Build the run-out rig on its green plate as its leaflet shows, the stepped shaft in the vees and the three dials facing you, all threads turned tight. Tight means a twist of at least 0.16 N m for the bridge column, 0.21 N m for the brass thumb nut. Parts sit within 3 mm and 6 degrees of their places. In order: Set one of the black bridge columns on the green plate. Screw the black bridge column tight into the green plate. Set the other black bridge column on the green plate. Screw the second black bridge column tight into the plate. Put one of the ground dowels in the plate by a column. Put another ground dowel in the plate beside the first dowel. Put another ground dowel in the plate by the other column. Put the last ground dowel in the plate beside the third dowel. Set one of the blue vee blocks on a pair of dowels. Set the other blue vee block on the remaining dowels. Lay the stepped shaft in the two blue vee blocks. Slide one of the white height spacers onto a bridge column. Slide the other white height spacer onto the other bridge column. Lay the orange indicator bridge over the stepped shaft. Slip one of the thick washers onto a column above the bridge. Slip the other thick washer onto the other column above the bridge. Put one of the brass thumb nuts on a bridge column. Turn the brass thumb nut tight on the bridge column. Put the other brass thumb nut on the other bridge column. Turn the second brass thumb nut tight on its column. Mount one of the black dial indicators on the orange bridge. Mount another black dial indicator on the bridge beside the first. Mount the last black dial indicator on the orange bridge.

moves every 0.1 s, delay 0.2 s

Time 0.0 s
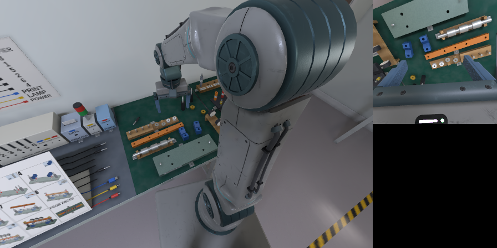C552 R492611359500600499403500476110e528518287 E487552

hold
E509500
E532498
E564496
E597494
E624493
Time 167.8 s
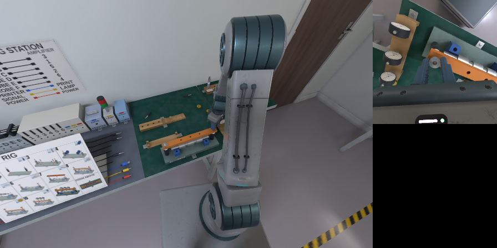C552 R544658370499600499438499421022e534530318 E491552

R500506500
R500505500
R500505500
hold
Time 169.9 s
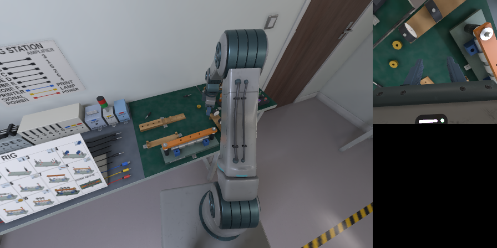C552 R537656401500600499490499400046e535542334 E491552

R488534557501470500500
R488533553501472500500
R490531546501475500500
R493527532501483501500
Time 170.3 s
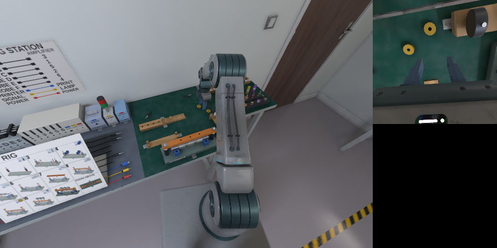C552 R532670426500600499536499407046e536565352 E491552

R496521517501491501500
R499511507501496500500
hold
hold
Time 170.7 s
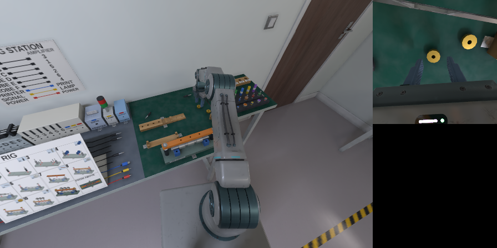C552 R529681439499600499558499419046e537586361 E491552

R500500500500502500500
R500501500500509500500
R500503500500516500500
R500507499501515500500
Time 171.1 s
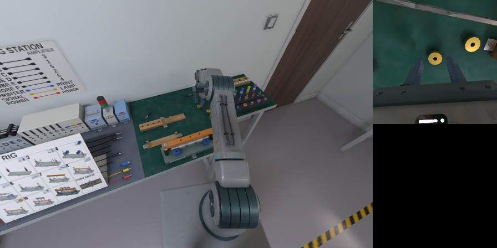C552 R529683440500600499559500420046e536587361 E491552

R500512499501510500500
R500514500500505500500
R500513501
R500507500
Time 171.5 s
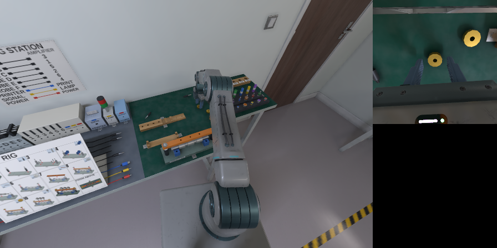C552 R529686440500600500543500410046e535588362 E491552

R500502499500500500460
R500500500500500500460
R500500500500500500460
R500500500500500500490
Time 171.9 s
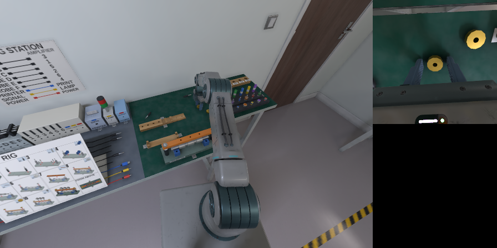C552 R529689440500600500541500409045e535590362 E491552

R500498500500500500490
R499489499500499500490
R497477495500497500500
R490468480500489500500
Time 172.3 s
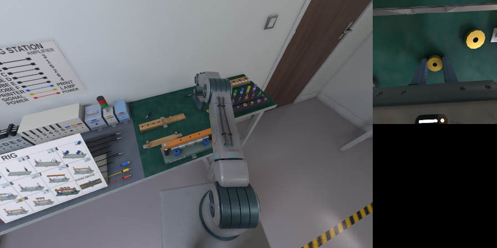C552 R529688440500600499541500409027e535590362 E491552

R482466465500480500500
R475470452500472500500e493442474
R472476445499468500500
R470479442499466500500
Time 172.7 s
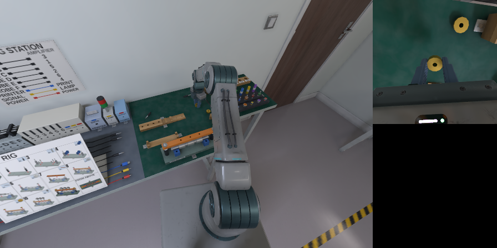C552 R523676430500600500560500420027e535574357 E491552

R470480442499466500500
R470480442500466500500
R470481442500466500500
R470480442499466500500
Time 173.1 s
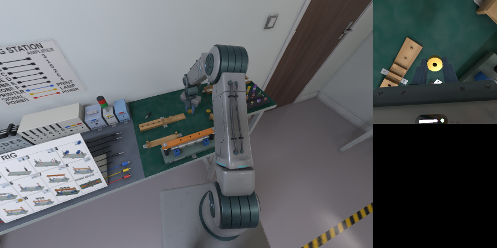C552 R512668409500600500588500453027e532553344 E491552

R470480443499466500500
R470481443499466500500
R470481442499467500500
R470481442499467500500
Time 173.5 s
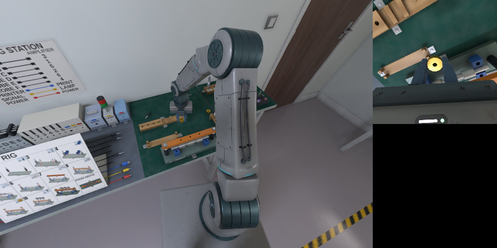C552 R498658381500600500600500508027e532539330 E491552

R470482443499467500500
R472488447499469500500
R476496454499473500500e500493490
R483506469499481500500e502502505
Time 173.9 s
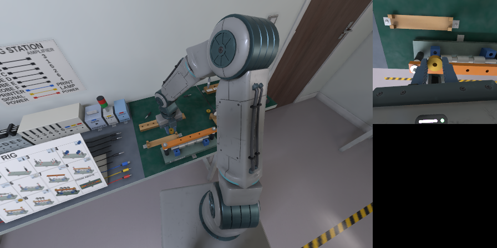C552 R485651356500600500584499554027e530529317 E491552

R491512485500490500500e500506511
R496510495500496501500e498505508
R498503498
hold
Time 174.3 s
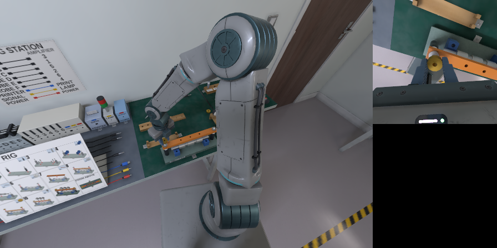C552 R479654345501600500569499572027e530529316 E491552

hold
hold
R500502500
R501504500
R500505501
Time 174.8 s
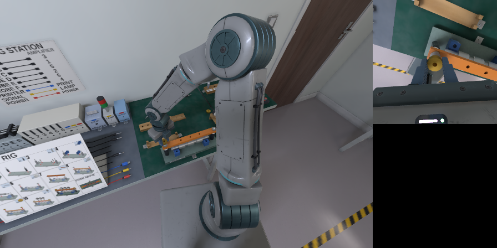C552 R479654345500600500569500572027e529529316 E491552

R500505500
R500506500
R500506500
R500505500
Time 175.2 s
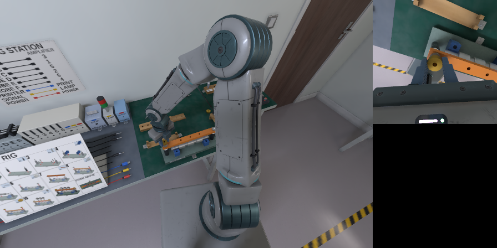C552 R479656345500600500569500572027e529530318 E491552

R500504500
R500503500
R500500500
hold
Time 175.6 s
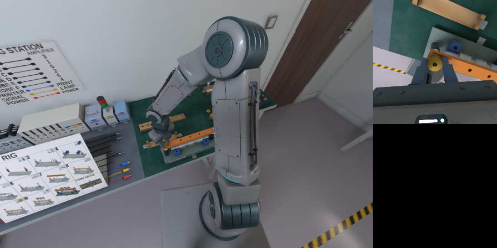C552 R479658345500600500569499572027e528531319 E491552

hold
hold
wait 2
R500500500500524500500
R500500500500549500500
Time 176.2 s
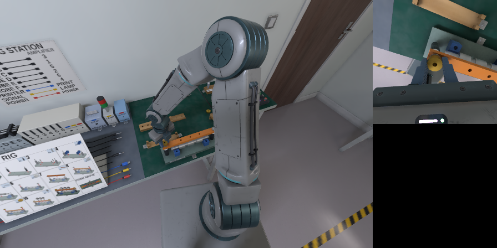C552 R479658345500600500569500572027e528531319 E491552

R500500500500559500500
R500500500500559500500
R500500500500559500500
R500500500500559500500
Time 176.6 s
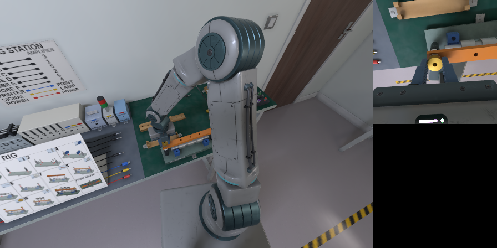C552 R479658345500600500597500524027e524530316 E491552

R500500500500559500500
R500500500500559500500
R500500500500559500500
R500500500500558500500
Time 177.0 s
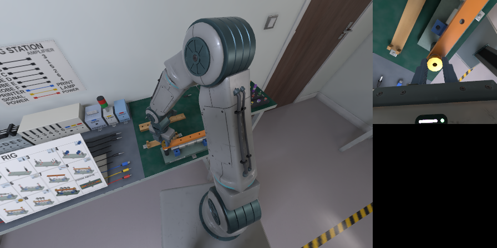C552 R479658345501600500580500440027e518528311 E491552

R500500500500558500500
R500500500500559501500
R500500500500559501500
R500500500500559500500
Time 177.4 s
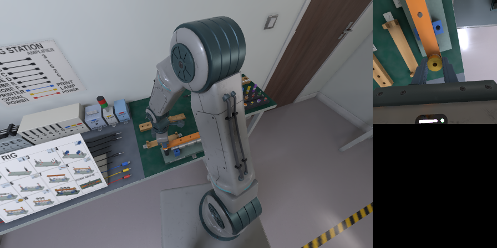C552 R479658345501600500517500401027e513528307 E491552

R500500500500559500500
R500500500500559500500
R500500500500559500500e485501489
R500500500500559500500
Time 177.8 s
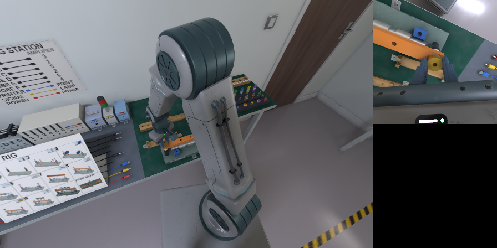C552 R479658344500600500427500431027e508528303 E491552

R500500500500558500500
R500500500500558500500
R500500500500559500500
R500500500500559500500
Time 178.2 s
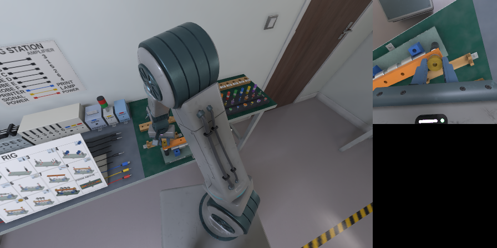C552 R478658344500600499401500512027e502528298 E491552

R500500500500559500500
R500500500500559500500
R500500500500559500500
R500500500500559500500
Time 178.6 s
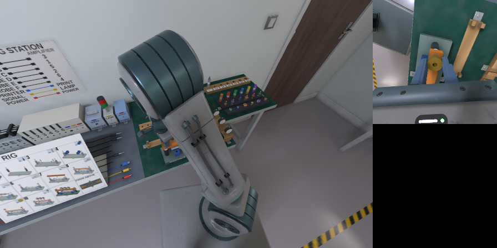C552 R478658344500600499437501577027e496530294 E491552

R500500500500559500500
R500500500500559500500e480509486
R500500500500559500500
R500500500500559500500
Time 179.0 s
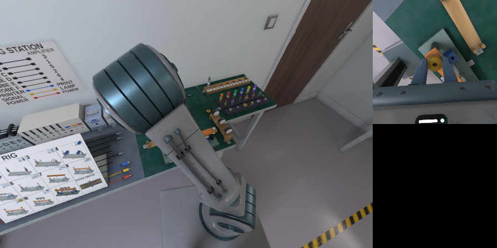C552 R478658344500600499530501595027e489532289 E491552

R500500500500558500500
R500500500500554500500e477515484
R500500500500535500500
hold
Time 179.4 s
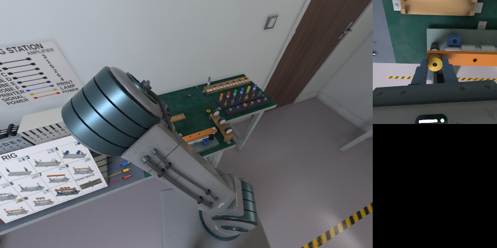C552 R478658344499600499592501539027e481537283 E491552

hold
R500500500500500500500
hold
hold
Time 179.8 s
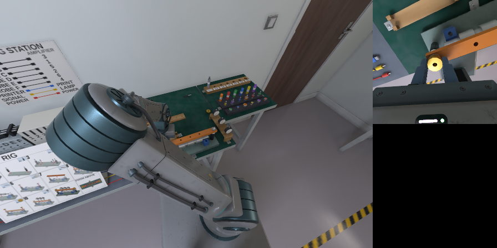C552 R478658344499600499600501508027e476540280 E491552

R500500500500500500512
hold
hold
hold
R501500500500496500500
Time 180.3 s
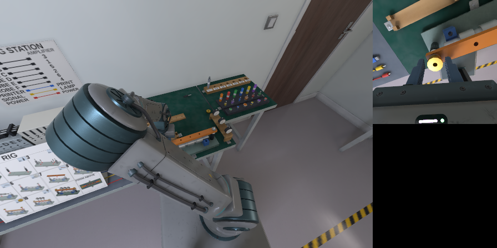C552 R478658344499600499600501508039e477540280 E491552

R501500500500475500500
R500500500500453500500
R500500500500442500500
R500500500500440500500
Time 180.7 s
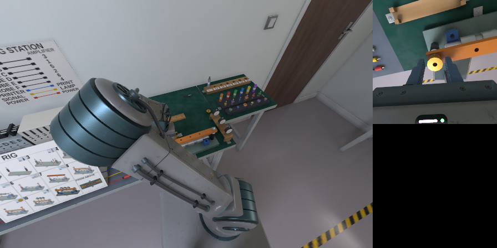C552 R478659344499600499595501532039e478538281 E491552

R500500500500439500500e518490513
R500499500500439500500
R500499500500440500500
R501500500500440500500
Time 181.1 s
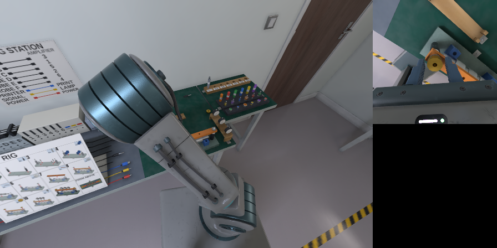C552 R478659344500600499534501594039e486534287 E491552

R500500500499440500500
R500500500499440500500
R500499500500440501500
R501500500500440501500
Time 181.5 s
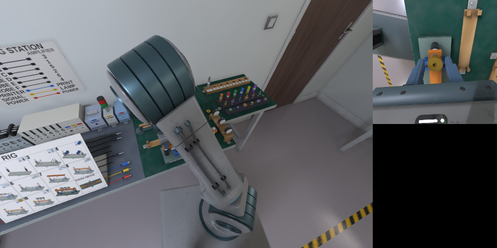C552 R478659344500600499448501585039e494530293 E491552

R500500500500440500500e512498509
R500500500500440500500
R500500500500440500500
R501499500500440500500
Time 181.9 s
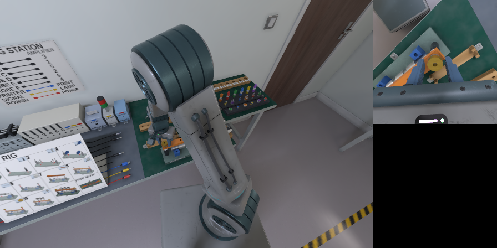C552 R478659344500600499401500513039e501529298 E491552

R500499500500440500500
R499500500500439500500
R500500500500439500500
R501500500500440500500
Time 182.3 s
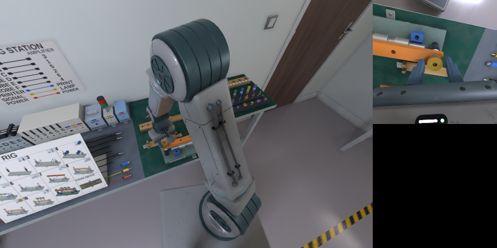C552 R478658344500600500428500430039e507528302 E491552

R500500500500440500500e509500508
R500500500500440500500
R500500500500440500500
R501500500500440500500
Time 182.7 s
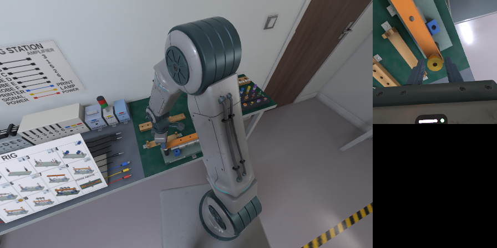C552 R478658345500600500510500401039e512528306 E491552

R500500500500440500500
R500500500500440500500
R500500500500440500500
R500500500500444501461
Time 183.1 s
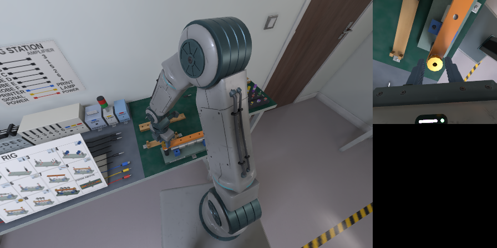C552 R479658345501600500584499446039e517528311 E491552

R500500500500465501500
R500500500500487500500
hold
R500500500500504500500
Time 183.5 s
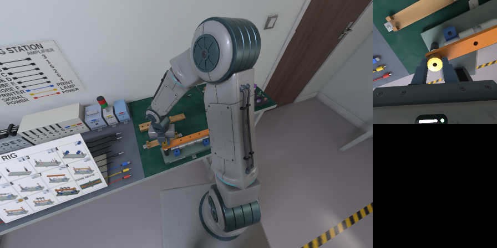C552 R479658345500600500600500507027e522530315 E491552

R500500500500526500500
R500500500500548500500
R500500500500558500500
R500500500500560500500e483497486
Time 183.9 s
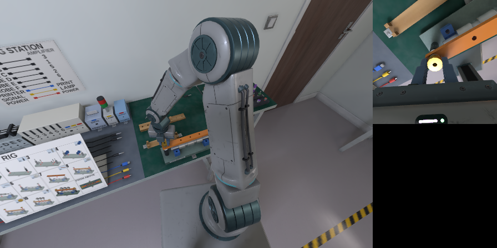C552 R479658345500600500598500483027e521529314 E491552

R500500500500560500500
R500500500500560500500
R500500500500561500500
R500500500500561500500
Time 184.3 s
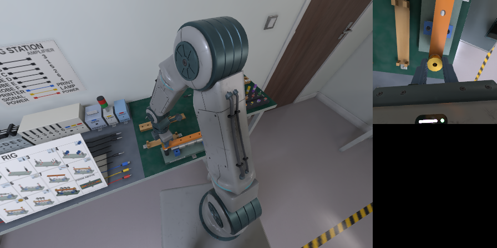C552 R479658345500600500558500419027e515528309 E491552

R500500500500560500500
R500500500500560500500
R500500500500560500500
R500500500500560500500
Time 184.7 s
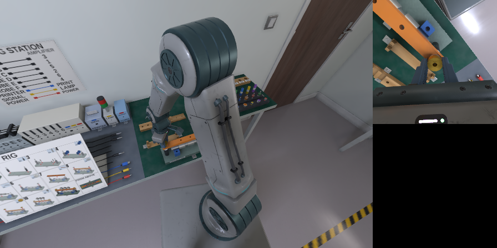C552 R479658345500600500462500407027e510528305 E491552

R500500500500560500500
R500500500500561500500
R500500500500561500500
R500500500500560500500
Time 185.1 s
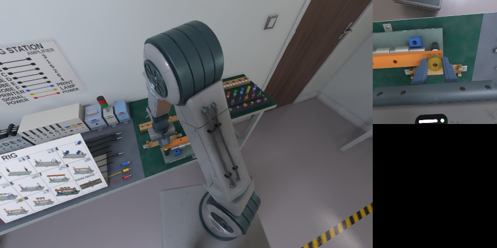C552 R478659344500600500408500461027e504528300 E491552

R500500500500560500500
R500500500500560500500
R500500500500560500500
R500500500500560500500
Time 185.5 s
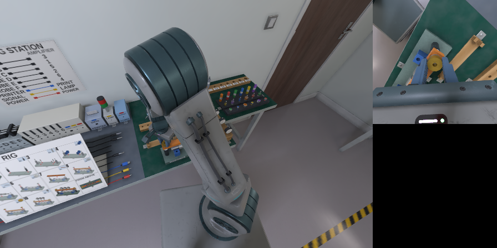C552 R478659344500600499418500558027e499529296 E491552

R500500500500561500500e481507487
R501501500500561500500
R501501500500560500500
R501501500500560500500
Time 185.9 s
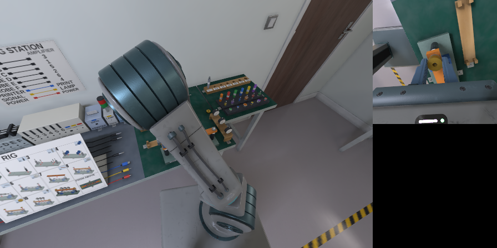C552 R478659344500600499494501600027e492531291 E491552

R501501500500560500500
R500501500500560500500
R500501500500560500500
R501501499500556500500e475517483
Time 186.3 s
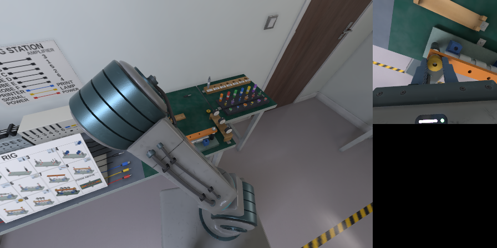C552 R478659344499600499574501567027e484535285 E491552

R500500500500536500500
hold
hold
hold
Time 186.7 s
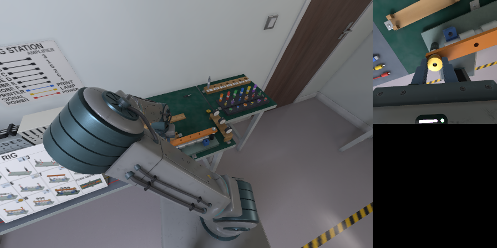C552 R478659344499600499600501508027e475541280 E491552

R500500500500500500512
hold
hold
hold
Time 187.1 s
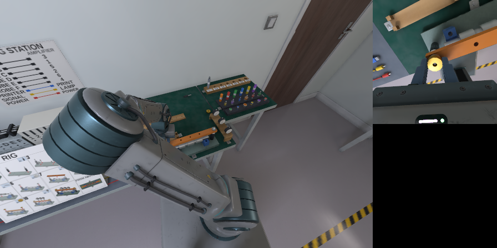C552 R478659344499600499600501508039e475541279 E491552

R501500499500486500500
R501500499500462500500
R501500500500446500500
R500500501500441500500
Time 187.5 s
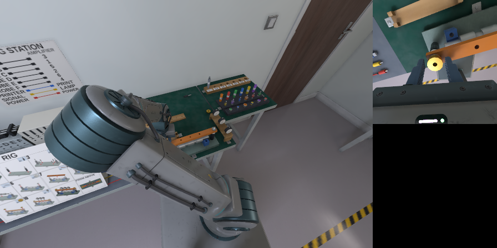C552 R478659344499600499597501523039e476540280 E491552

R500500500500440500500e518489512
R500500500500439500500
R500500500500439500500
R500499501500440500500
